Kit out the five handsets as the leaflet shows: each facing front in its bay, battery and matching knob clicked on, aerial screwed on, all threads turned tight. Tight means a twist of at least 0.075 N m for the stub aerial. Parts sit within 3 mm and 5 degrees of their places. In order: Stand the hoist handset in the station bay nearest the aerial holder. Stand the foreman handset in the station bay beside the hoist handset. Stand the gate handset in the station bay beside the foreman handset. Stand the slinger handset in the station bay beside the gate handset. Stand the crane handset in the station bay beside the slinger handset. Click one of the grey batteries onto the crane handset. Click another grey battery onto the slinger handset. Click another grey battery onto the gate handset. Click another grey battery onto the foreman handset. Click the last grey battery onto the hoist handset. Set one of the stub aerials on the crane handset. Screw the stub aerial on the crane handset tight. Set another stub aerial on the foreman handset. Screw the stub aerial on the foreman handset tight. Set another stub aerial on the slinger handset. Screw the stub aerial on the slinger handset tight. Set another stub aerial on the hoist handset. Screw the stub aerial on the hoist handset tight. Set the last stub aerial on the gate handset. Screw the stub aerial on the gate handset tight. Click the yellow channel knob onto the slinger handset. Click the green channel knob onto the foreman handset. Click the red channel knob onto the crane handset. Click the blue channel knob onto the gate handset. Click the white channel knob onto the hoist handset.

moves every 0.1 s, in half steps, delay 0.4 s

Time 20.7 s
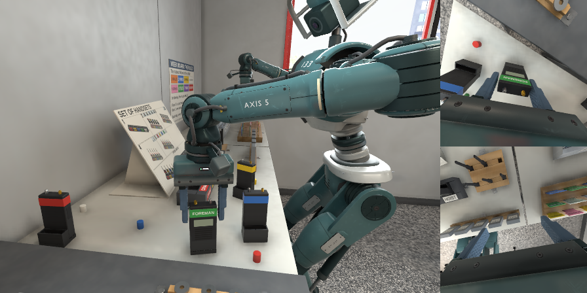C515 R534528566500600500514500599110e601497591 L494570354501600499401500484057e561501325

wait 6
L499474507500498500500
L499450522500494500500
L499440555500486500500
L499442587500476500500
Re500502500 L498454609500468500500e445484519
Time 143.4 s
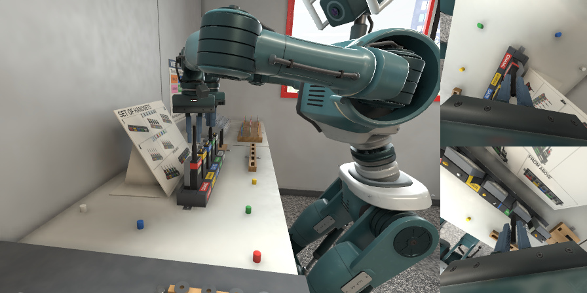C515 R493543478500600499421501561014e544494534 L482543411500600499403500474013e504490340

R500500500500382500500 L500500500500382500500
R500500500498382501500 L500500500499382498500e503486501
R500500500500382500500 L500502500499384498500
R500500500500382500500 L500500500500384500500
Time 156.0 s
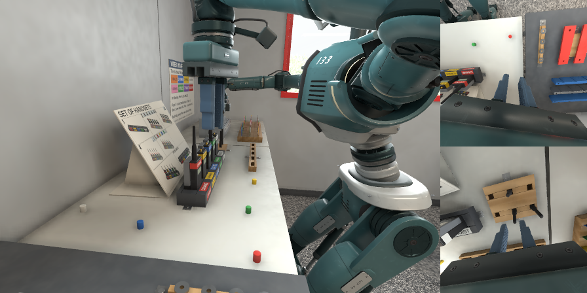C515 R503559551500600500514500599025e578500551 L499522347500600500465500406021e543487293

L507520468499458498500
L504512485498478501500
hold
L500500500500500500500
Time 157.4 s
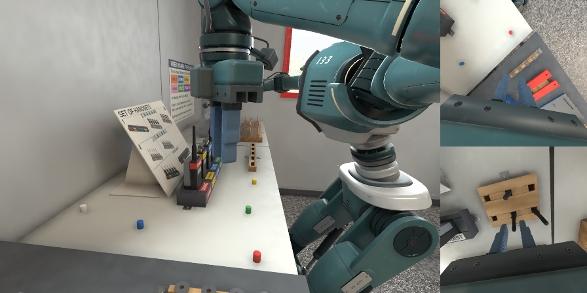C515 R502568551500600500513500599025e577502551 L503529329500600500544500410021e560497286

R500498500500500500474
hold
hold
R500500500
hold
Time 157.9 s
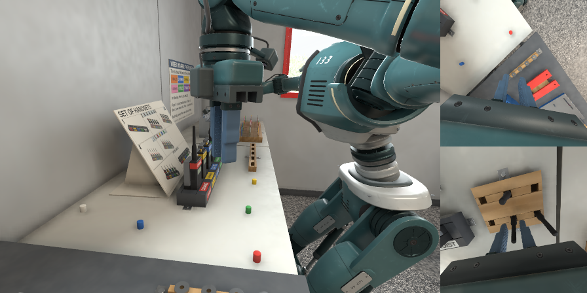C515 R502574551499600499513501599025e576504550 L503529329500600500544500410021e560497286

hold
hold
hold
R500474500
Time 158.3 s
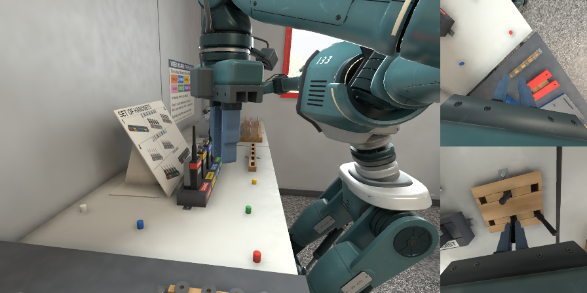C515 R502574551499600499513501599007e576504550 L503529329500600500544500410021e560497286

R501448502500498500500e508482503
R513436505500486500500e520480506
R524438504500468500500e529486506
R525440477500442500500e526490503
R518444443500420500500e516488501
R509452421500410500500
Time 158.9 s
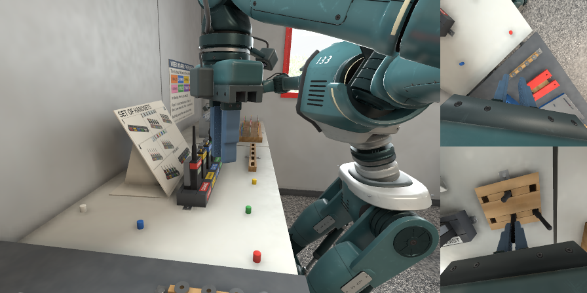C515 R502568551499600499513501599007e577502551 L503529329500600500544500410021e560497286

R504460410499406498500
R501468402499404498500
R496470398500404500500
R495474394500404500500
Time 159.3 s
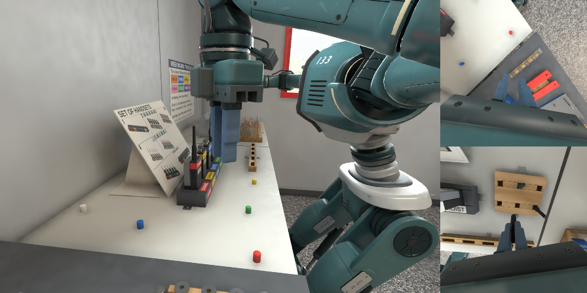C515 R507555546499600500471500596007e583499552 L503529330500600500544500410021e560497286

R494476392499404498500e447484485
R492478393497404499500e441484481
R489480392498404501500e436484477
R489484391500406500500
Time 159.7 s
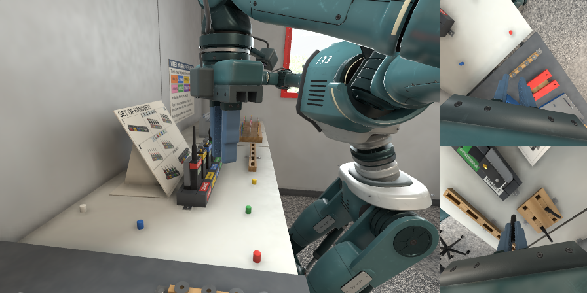C515 R508547525499600500415499552007e579498551 L503529329500600500544500410021e560497286

R486484390500406500500
R483484389498404501500
R483484389498404501500
R481486388500404500500e419484436
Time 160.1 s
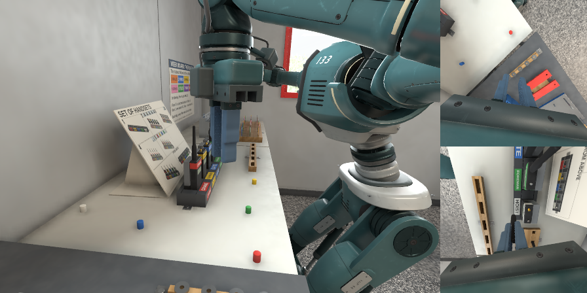C515 R506542501499600500402499481007e566494547 L503529329500600500544500410021e560497286

R478488387500404500500
R474488387500404500500
R471490386500406500500
R464492389498408501500
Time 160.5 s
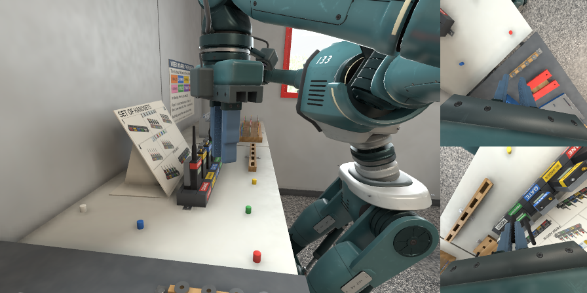C515 R503539476499600499440499420007e548492537 L503529329500600500544500410021e560497286

R457494399498414501500
R455498426498436501500
R456502459499460503500
R473502484499480503500
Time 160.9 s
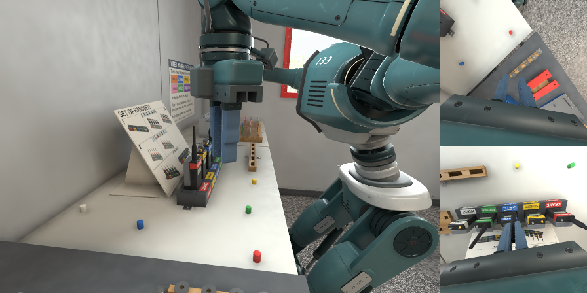C515 R498536451500600500510500400007e530490518 L503529330500600500544500410021e560497286

R490502498
hold
hold
R498510501
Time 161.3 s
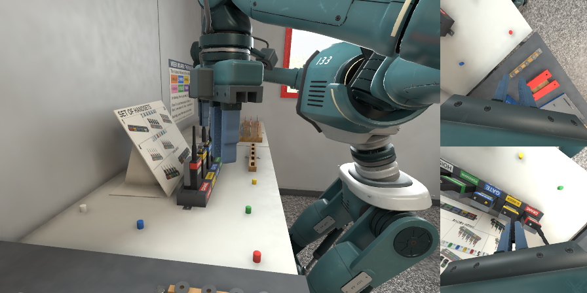C515 R488536434500600499556499417007e522490501 L503529329500600500544500410021e560497286

R498518501502500499500
R501520502
R500518500
R500516500
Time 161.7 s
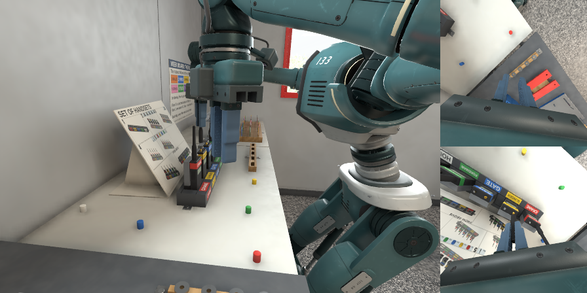C515 R487536434500600499559499419007e522491501 L503529329500600500544500410021e560497286

R500512500
R500512500
R500512500
hold
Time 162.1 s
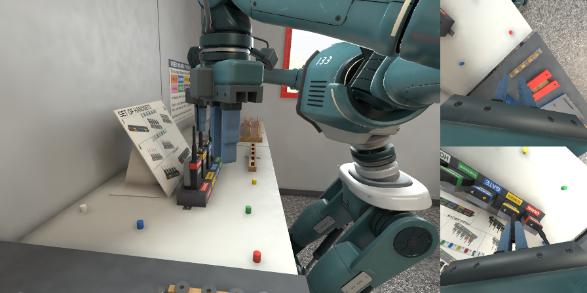C515 R487540434500600500559500419007e521493501 L503529329500600500544500410021e560497286

hold
R498504501500546500500e501496502
R499504503500592500500
R499504503500608500500
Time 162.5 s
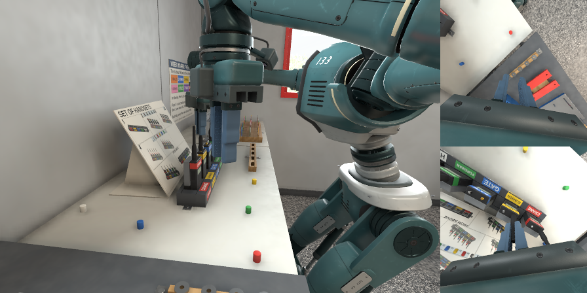C515 R487542434500600500559500419007e521494501 L503529329500600500544500410021e560497286

R500504500500610500500
R500504500500612500500
R500504500500610500500e502488499 L500498504500498500503
R500504500500610500500 L495494527500494500500
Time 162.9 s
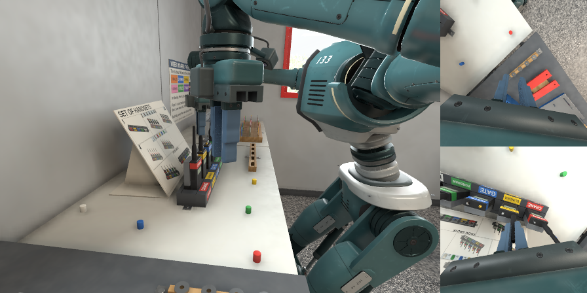C515 R487542434500600499528499404007e521493501 L503529329500600500544500410021e560497286

R500504500500602500515 L490488553500488500500e458474515
R498504501500564500500 L484486585500482500500e439456524
R500500500 L482486608500478500500
R500470500 L481488619500474500500
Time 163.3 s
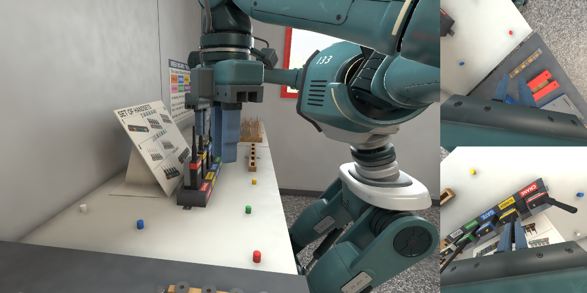C515 R487542434500600499449499414007e522491501 L503529330500600500544500410023e559497286

R501436502 L482490621502474499500
R500408504 L482490621503474501500
R500396513 L481490624503472501500e419450582
R500410538499498498500 L479492625502472499500
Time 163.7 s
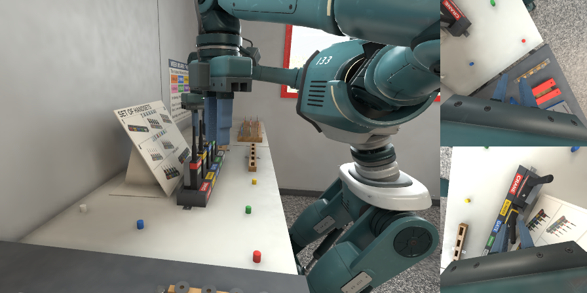C515 R487543434500600500414500449022e522490501 L500526347500600499555499417024e546489292

R501438564499494498504 L481494624500474500500
R500474595500492500500 L481496624501474502500
R501504616500490500500 L479498625503474501500
R503524624500488500500 L479500625503472501500
